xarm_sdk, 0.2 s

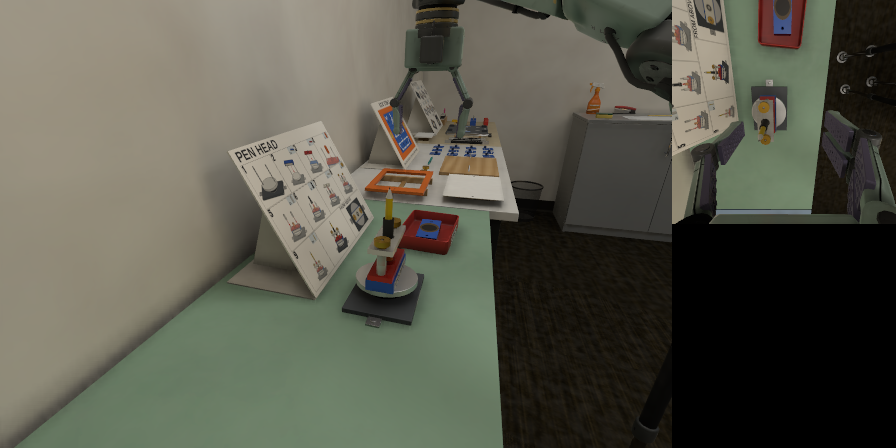R 667 -106 1095, 0 0 -100, -97 25 0, 90. Camera 761 541 1186, 9 -92 -38, -100 -9 -2
arm.set_servo_cartesian([666.5, -106.3, 1095.2, 179.9, 0.1, -104.5])
arm.set_gripper_position(639)

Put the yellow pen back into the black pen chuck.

finish()
